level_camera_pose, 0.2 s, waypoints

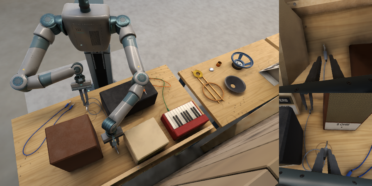R -306 1042 559, 15 82 -56, -96 0 -26, 13. L -82 1122 294, 8 99 -15, -89 0 -46, 28. Base. Camera 1168, 6 84 54, 100 -8 0
R423761390515582444404500474013 L480780323508599485411500454028 B500500500

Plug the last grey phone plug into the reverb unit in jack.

R423761390515581444403500474000 L480786321508598484411500455028
